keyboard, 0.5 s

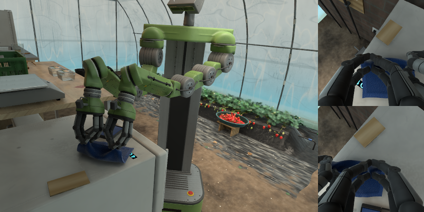R -231 378 630, -5 93 -37, -99 0 15, 0, tips 18 -3 147, 18 6 148, -18 8 146, -18 -8 147. L -130 377 604, -16 85 -50, -95 0 32, 0, tips 18 2 147, 18 -7 148, -18 -8 147, -18 8 146. Camera 453, 2 35 94, 100 -6 0

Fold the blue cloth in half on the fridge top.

R> d7 f10 w40 q3 L> d9 f10 w46 i1 q3
